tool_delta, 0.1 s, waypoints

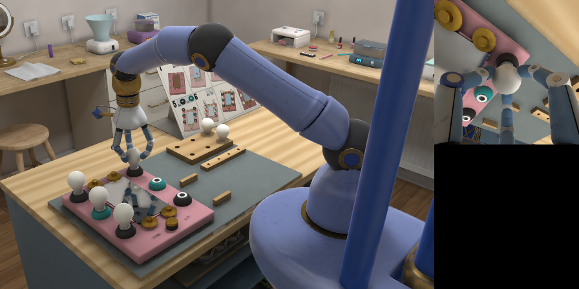R -227 595 1087, 0 100 0, 62 0 78, 38, tips 0 -27 146, 23 13 146, -23 14 146. Base. Camera 696, 0 46 89, 100 -1 0

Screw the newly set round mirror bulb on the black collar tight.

R500500500500501580486t500513495i483493493m515490492 B500500500
